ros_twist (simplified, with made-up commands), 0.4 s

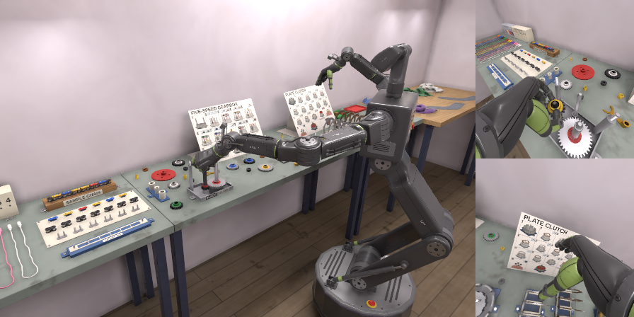R 457 -430 323, 9 15 -98, 86 -51 0, 96, tips 15 -12 123, 21 106 124, 4 106 125, -13 107 122, -28 104 102. L 658 510 128, 33 -38 -86, -77 -64 -1, 10, tips 18 -29 106, 18 -64 108, 6 -45 63, -10 -43 56, -22 -42 51. Base. Camera -142 1541 769, 47 -77 -42, -85 -52 -1

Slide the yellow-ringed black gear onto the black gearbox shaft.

right_twist: {linear: {x: 0.000, y: 0.000, z: 0.000}, angular: {x: 0.00, y: 0.00, z: 0.00}}
right_gripper: {position: 0.096}
right_thumb: {thumb_x: 0.000, thumb_y: 0.000, thumb_z: 0.000}
right_index: {index_x: 0.000, index_y: 0.000, index_z: 0.000}
right_middle: {middle_x: 0.000, middle_y: 0.000, middle_z: 0.000}
right_ring: {ring_x: 0.000, ring_y: 0.000, ring_z: 0.000}
right_little: {little_x: 0.000, little_y: 0.000, little_z: 0.000}
left_twist: {linear: {x: 0.001, y: 0.000, z: -0.111}, angular: {x: 0.00, y: 0.00, z: 0.00}}
left_gripper: {position: 0.000}
left_thumb: {thumb_x: 0.000, thumb_y: 0.000, thumb_z: 0.000}
left_index: {index_x: 0.000, index_y: 0.000, index_z: 0.000}
left_middle: {middle_x: 0.000, middle_y: 0.000, middle_z: 0.000}
left_ring: {ring_x: 0.000, ring_y: 0.000, ring_z: 0.000}
left_little: {little_x: 0.000, little_y: 0.000, little_z: 0.000}
cmd_vel: {linear: {x: 0.000, y: 0.000}, angular: {z: 0.000}}
